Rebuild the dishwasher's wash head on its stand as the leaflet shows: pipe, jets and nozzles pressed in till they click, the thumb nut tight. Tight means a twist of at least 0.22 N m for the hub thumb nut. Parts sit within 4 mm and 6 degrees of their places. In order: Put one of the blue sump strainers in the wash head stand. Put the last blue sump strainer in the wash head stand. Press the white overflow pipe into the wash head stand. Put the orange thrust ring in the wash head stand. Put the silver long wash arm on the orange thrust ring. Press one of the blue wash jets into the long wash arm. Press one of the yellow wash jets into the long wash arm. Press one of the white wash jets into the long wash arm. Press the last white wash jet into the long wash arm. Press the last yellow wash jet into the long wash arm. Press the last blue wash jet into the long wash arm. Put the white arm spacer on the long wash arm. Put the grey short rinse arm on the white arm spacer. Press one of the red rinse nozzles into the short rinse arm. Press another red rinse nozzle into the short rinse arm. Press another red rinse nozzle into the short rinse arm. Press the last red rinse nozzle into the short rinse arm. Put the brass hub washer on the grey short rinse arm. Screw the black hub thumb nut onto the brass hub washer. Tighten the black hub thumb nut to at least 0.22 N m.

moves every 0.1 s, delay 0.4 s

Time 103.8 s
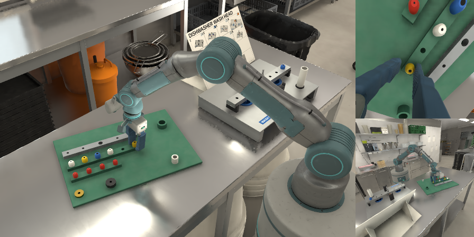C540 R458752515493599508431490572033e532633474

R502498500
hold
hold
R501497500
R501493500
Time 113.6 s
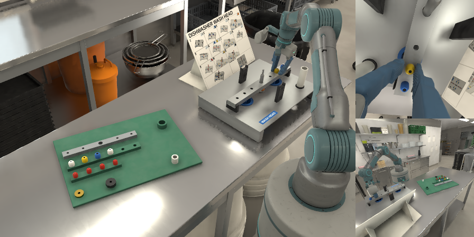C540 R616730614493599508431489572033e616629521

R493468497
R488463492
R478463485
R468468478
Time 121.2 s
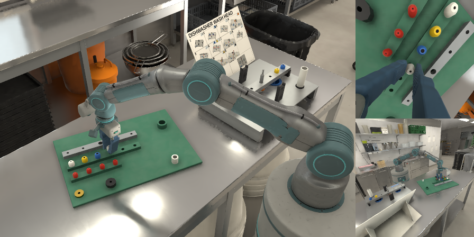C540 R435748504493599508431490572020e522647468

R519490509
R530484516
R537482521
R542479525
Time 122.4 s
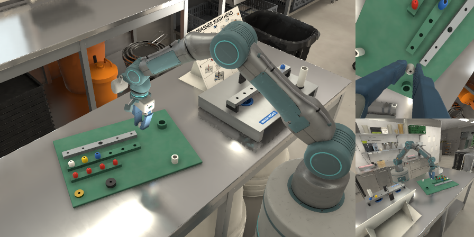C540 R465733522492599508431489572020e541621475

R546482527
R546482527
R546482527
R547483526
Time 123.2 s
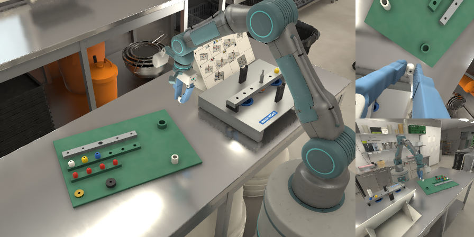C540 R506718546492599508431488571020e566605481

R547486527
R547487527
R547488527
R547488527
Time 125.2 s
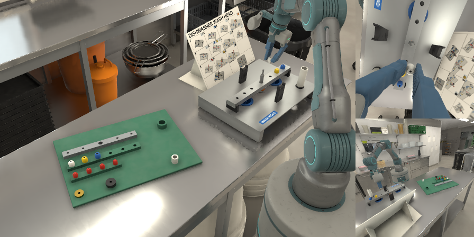C540 R605710605491599508431487571020e610613509

R500507498
hold
hold
R499499499
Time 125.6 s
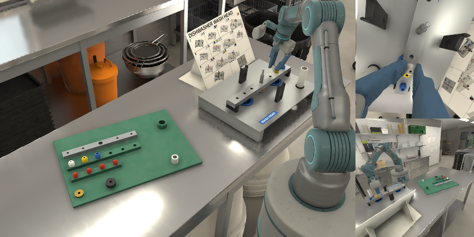C540 R611722609491599509431487571020e614620515

hold
hold
R500498498
R497498496
R493499492501500500500
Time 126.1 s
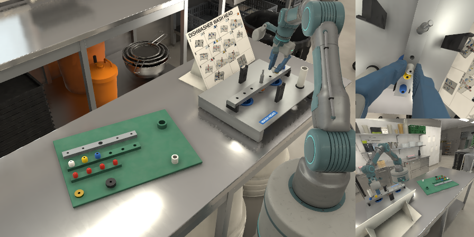C540 R611724609491599509431487571020e614621516

R491500491
R492501491
R495502494
R497503497
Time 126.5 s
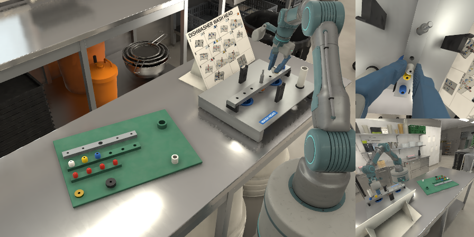C540 R611724609491599509431487571020e614621516

R499504498
R500504499
R500504499
R500505498
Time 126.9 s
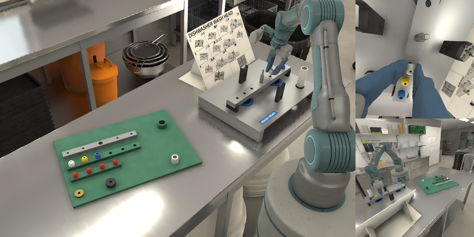C540 R608726606491599510431487571020e612619514

R499506498
R499506499
R499504499
R500503499
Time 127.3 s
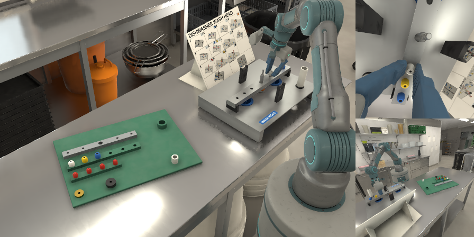C540 R608728606491599510431487571020e612620515

R500503499
hold
hold
R500499499
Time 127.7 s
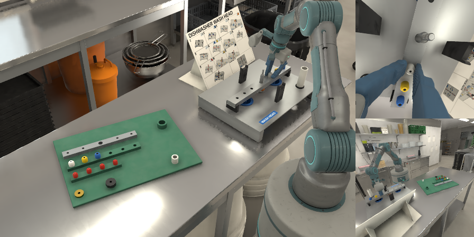C540 R607730606491599510431487571020e612621515

R500495499
R500494499
R500494498
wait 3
R500499499
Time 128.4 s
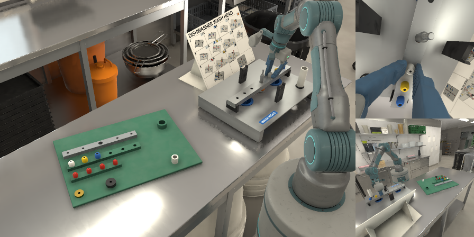C540 R607730606491599509431487571020e612621515

R500501499500500500514
R500500499500500500513
hold
hold
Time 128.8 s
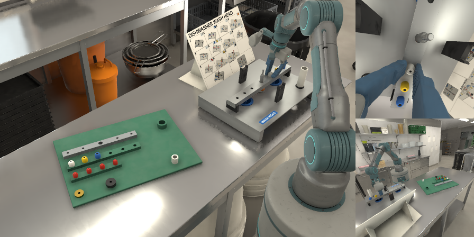C540 R607729606491599510431487571020e612620515

R499497498
R498489498
R497478499
R494466497
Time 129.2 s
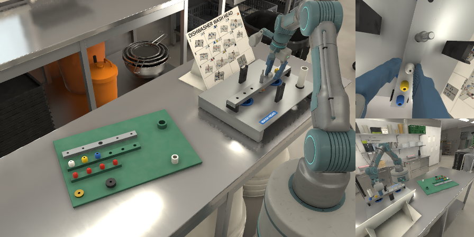C540 R608730606491599510431487571033e612621515

R489458493
R478457487
R467464482
R458474477
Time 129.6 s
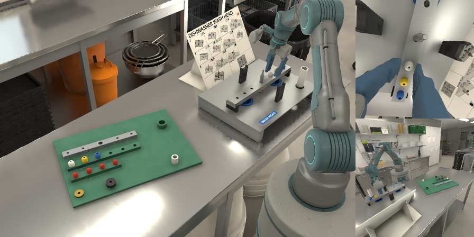C540 R607724606491599510431487571033e612619514

R453483474
R451490472
R450495472
R450500472499500500500
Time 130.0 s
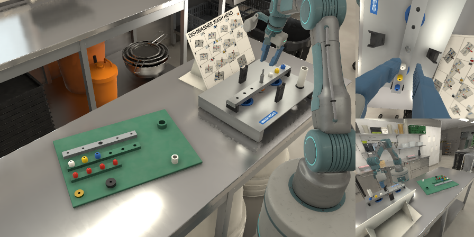C540 R596708601491599510431487571033e608610506

R451502472
R451504472
R451505472
R451508472
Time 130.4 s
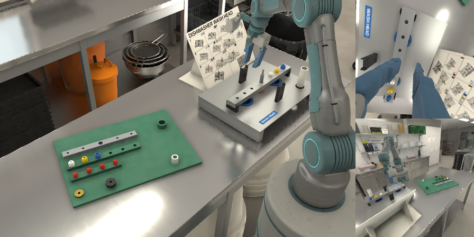C540 R578705591491599510431487571033e600604498

R451509472
R451509473
R452510473
R452511473
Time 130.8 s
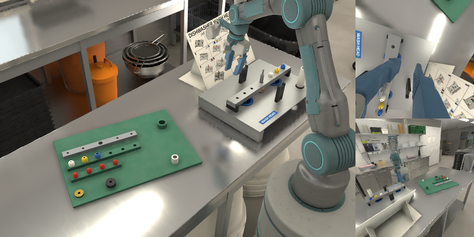C540 R554707578492599510431487572033e591602492

R452511473499500500500
R452511473
R453512473
R453512473
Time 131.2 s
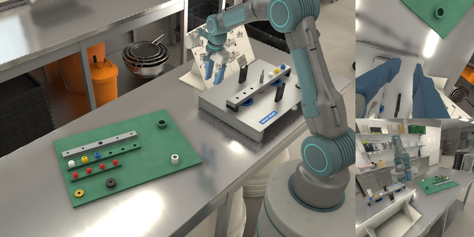C540 R533712567492599509431488572033e581602489

R453511473
R453512473
R453512474
R453512474
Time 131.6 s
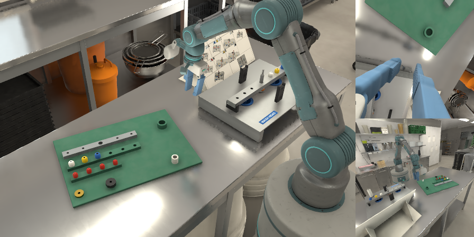C540 R512717556493599509431489572033e570606487

R453512474
R454512473
R454511473
R453511474
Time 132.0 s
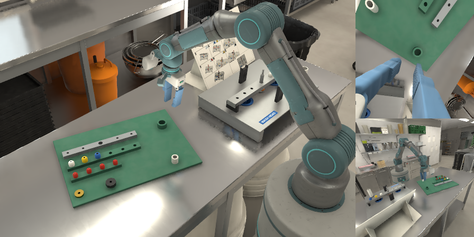C540 R493723546493599508431489572033e559611484

R453511474500500500500
R453510474
R453509474
R455507475
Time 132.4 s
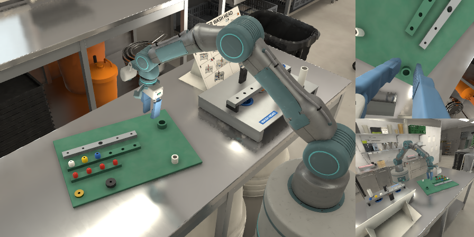C540 R470729534493599508431489572033e546620481

R458506476
R468503481
R478502487
R488499493
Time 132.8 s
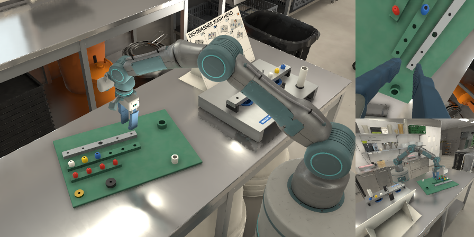C540 R449734523494599508431490572033e534633477

R495499496
R499498498
hold
hold
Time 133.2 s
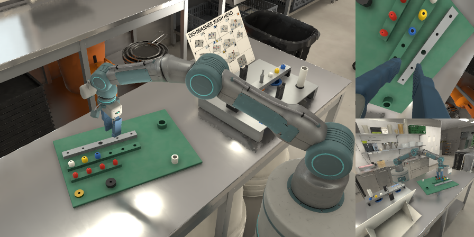C540 R436736516493599508431490572033e525646473

hold
B499503500
B497514500
B493529500
B490543500
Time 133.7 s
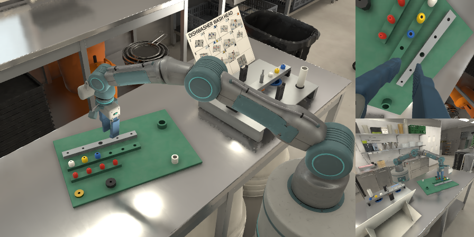C540 R435736516493599508431489572033e524647473

B488552500
B487556500
B487555500
B489549500
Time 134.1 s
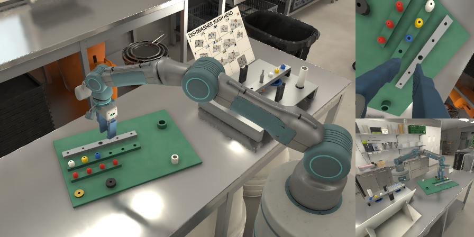C540 R431735512492599508431489572033e519648469

B491538500
B494524500
hold
hold
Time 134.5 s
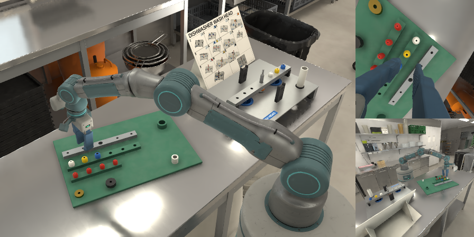C540 R411736497493599508431489572033e501648455

hold
hold
hold
hold
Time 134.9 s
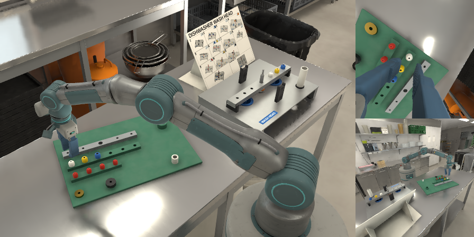C540 R402736490493599508431489572033e492647448

hold
R502506499
R501513499
R501515499
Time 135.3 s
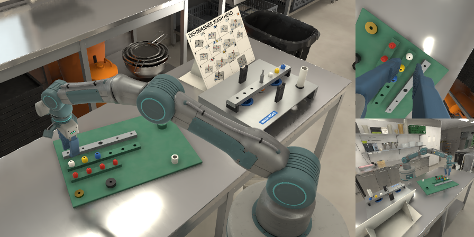C540 R403736491493599508431489572033e492647448

R501509499
R502504499
hold
hold
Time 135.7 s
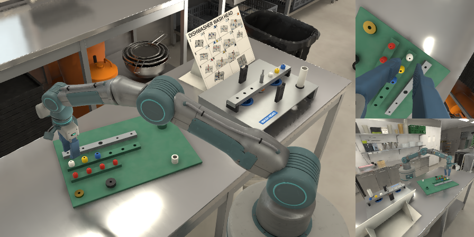C540 R403739491493599508431489572033e491649448

hold
R499506497
R497514494
R497519494
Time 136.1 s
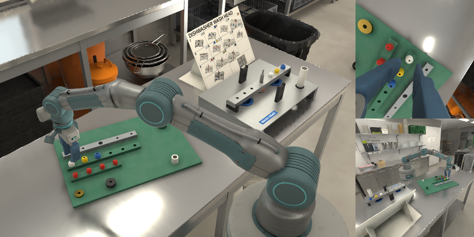C540 R402742491493599508431489572033e491650448

R499516497
R502513498
R504508497
R504504497
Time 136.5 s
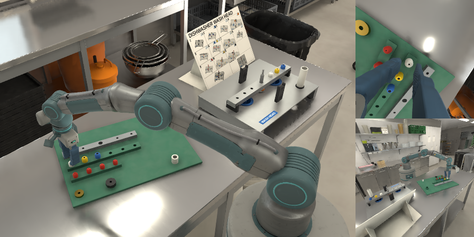C540 R401746489493599508431489572033e490653448

hold
hold
R501498499499500500467
hold
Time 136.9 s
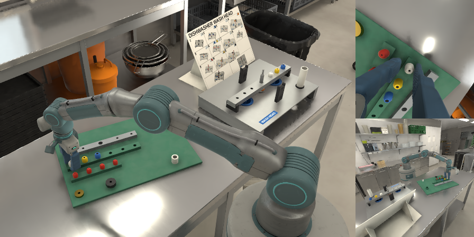C540 R401752489493599508431489572033e489656448

R502498500
hold
hold
R502493499
R501488499
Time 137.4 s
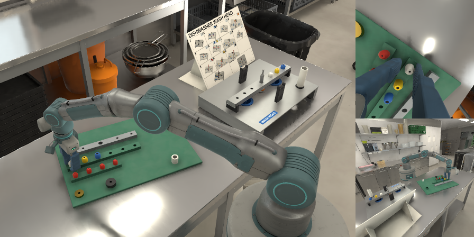C540 R401752488493599507431490572025e489656448

R501485499
R502486499
R502490500
hold
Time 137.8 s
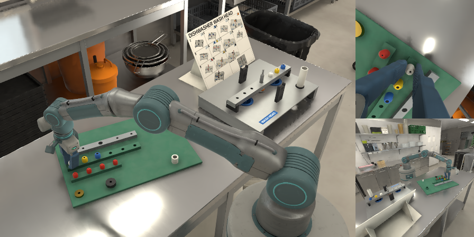C540 R401752488493599507431490572020e489656448

hold
R502499499
R503497499
R506488501
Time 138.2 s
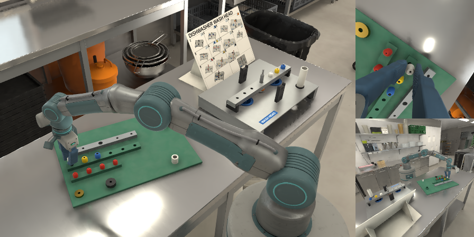C540 R401746488493599507431490572020e490653448

R512479505
R524473511
R536473517
R543475522
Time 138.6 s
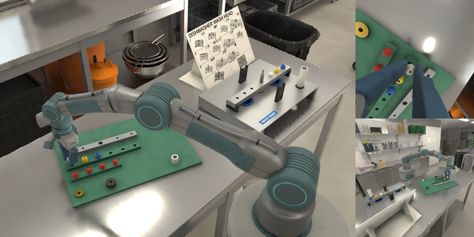C540 R401746488493599507431490572020e490653448

R546479523
R548483523
R549485524
R549486525501500500500
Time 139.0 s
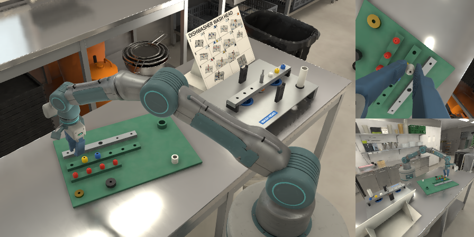C540 R410737493492599508431489572020e496640449

R549487525
R549489524
R549490524
R549491525
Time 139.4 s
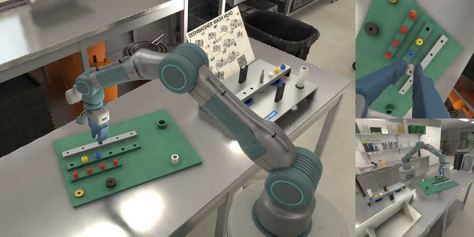C540 R427731502492599507431489572020e508624453

R549491525
R550491525
R550492525
R550493525
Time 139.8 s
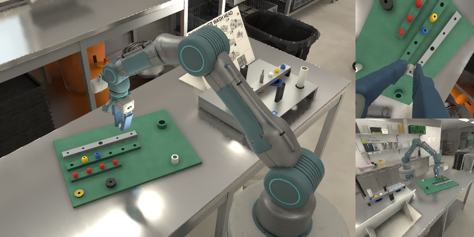C540 R450726514491599508431488572020e521614457

R549494525
R549494525
R549494525
R550495525
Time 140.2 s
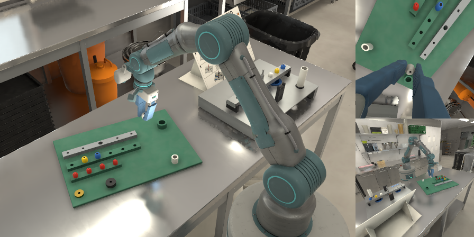C540 R471723525492599508431488572020e532608460

R550495525
R549495525
R549496524
R549497524
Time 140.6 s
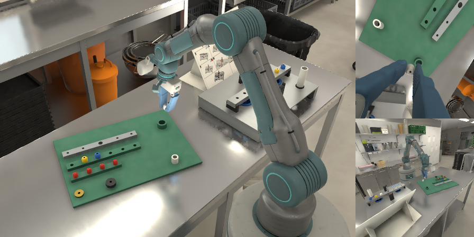C540 R492721536492599508431488572020e542605464

R549497525
R549498525
R549499525501500500500
R549499525
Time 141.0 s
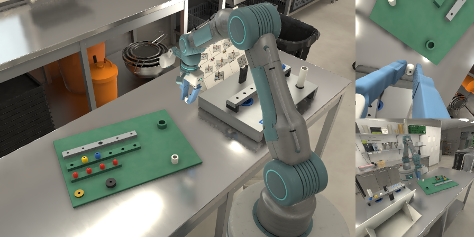C540 R513719547492599508431488572020e552604468

R549499525
R548500524
R548500524
R548501524
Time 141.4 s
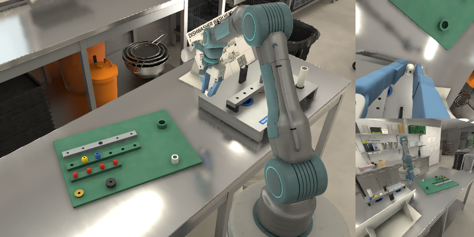C540 R534719558491599508431488572020e561605473

R548503525
R547505524
R546505523
R539506520501500500500
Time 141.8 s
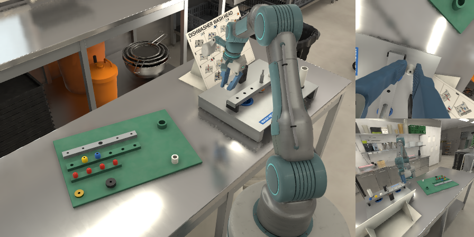C540 R552719567491599509431488571020e571609480

R531506515
R520505509
R510503504
R503500501
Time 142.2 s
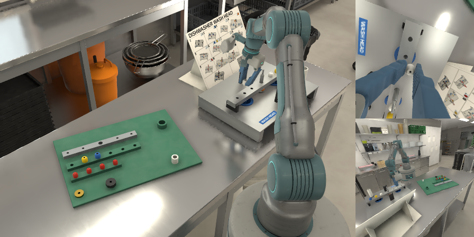C540 R573721578491599509431488571020e580617487

R501499499
hold
hold
hold
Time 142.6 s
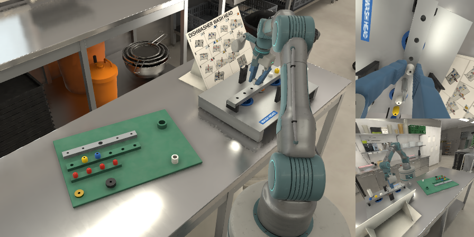C540 R585724584491599509431487571020e585622491

hold
R498499498
R497499497
R497498497
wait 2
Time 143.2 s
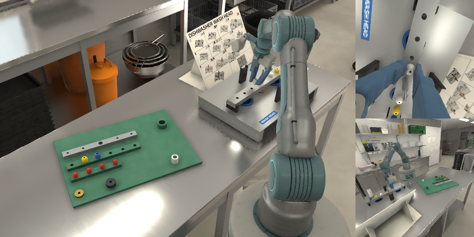C540 R586725585491599509431487571020e585622491

hold
R496499495
R492500491
R492500491
R494501494
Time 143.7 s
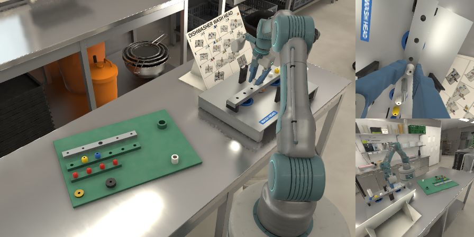C540 R585725584491599509431487571020e585622491

R497503497
R499504498
R499504498
R499504498
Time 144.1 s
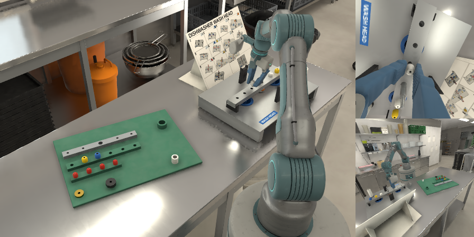C540 R582725582491599509431487571020e583620490

R499504498
R500505499
R500505499
R500504499
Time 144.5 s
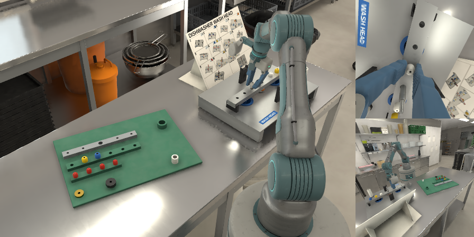C540 R582727581491599509431487571020e583620490

R499503498
R499504498
hold
hold
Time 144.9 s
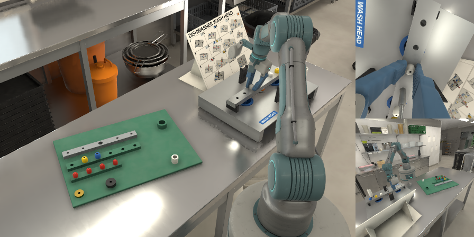C540 R582730581491599509431487571020e583621491

R499499499
R499496499
R499495499
hold
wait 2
